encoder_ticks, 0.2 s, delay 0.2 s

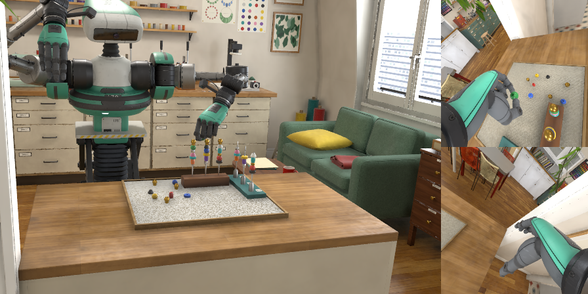R joints 111 41 -69 87 -107 96 -138, 575 -176 424, 0 0 -100, 100 0 0, 96, tips 15 -12 123, 21 106 124, 4 106 125, -13 107 122, -28 104 102. L joints 105 76 -98 103 114 -59 -21, 493 264 198, -12 -12 -99, -70 72 0, 6, tips 18 -31 106, 18 -61 108, 7 -44 65, -10 -41 57, -22 -41 52. Torso joints 286. Base. Camera 1923 -144 563, -92 30 -25, 30 95 5
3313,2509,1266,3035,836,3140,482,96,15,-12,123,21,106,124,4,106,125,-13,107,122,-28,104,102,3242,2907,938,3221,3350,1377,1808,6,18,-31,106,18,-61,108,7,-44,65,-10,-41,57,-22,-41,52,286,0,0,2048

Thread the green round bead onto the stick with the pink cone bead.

3314,2508,1266,3034,836,3140,482,96,15,-12,123,21,106,124,4,106,125,-13,107,122,-28,104,102,3243,2934,935,3085,3514,1118,1362,0,18,-33,105,19,-57,106,7,-44,65,-10,-41,58,-21,-41,53,285,0,0,2048
